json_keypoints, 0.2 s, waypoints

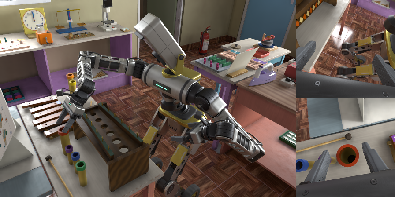R 579 -169 929, 62 -11 -78, -17 -99 0, 62. L 245 239 948, -1 -85 -52, -100 -1 3, 110. Base. Camera 921 652 1599, -62 -57 -53, -69 72 4
{"right": {"points": [504.2, -155.8, 1021.9, 585.6, -128.4, 928.6, 571.7, -209.0, 928.6]}, "left": {"points": [246.2, 340.7, 1011.2, 179.6, 238.2, 950.4, 309.5, 238.9, 946.0]}, "base": [0.0, 0.0, 0.000]}

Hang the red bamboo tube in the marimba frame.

{"right": {"points": [504.6, -156.4, 1008.4, 585.8, -129.0, 915.1, 571.9, -209.5, 915.1]}, "left": {"points": [246.2, 340.7, 1011.0, 179.6, 238.2, 950.2, 309.6, 238.9, 945.8]}}
